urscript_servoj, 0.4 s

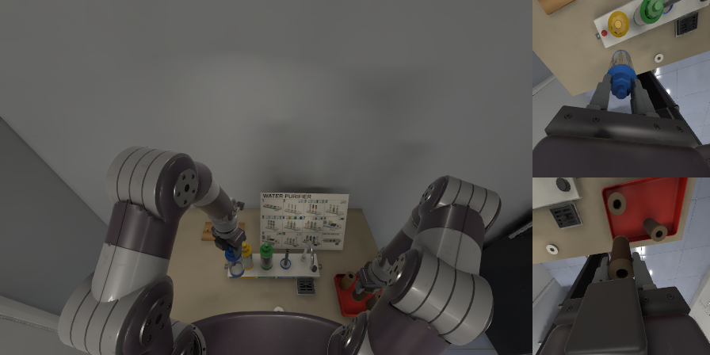R joints 37 28 41 113 -15 -1 -23, 271 -345 225, 0 1 -100, 1 -100 -1, 39. L joints -14 12 28 117 1 23 162, 351 115 350, -1 0 -100, -51 -86 1, 36. Torso joints 982. Base. Camera 24 -2 1011, 71 1 -70, 1 -100 0
servoj([0.6393, 0.4841, 0.7140, 1.9712, -0.2532, -0.0208, -0.4012]) # right
rq_move(149) # right
servoj([-0.2390, 0.2087, 0.4938, 2.0401, 0.0136, 0.4034, 2.8301]) # left
rq_move(156) # left
set_torso([0.982])
set_base([0.000, 0.000, 0.0000])

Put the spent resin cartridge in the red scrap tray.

servoj([0.6582, 0.4670, 0.7462, 1.9286, -0.2594, 0.0039, -0.4050]) # right
rq_move(254) # right
servoj([-0.2402, 0.2084, 0.4933, 2.0402, 0.0118, 0.4044, 2.8328]) # left
rq_move(255) # left
set_base([0.000, 0.000, -0.0003])
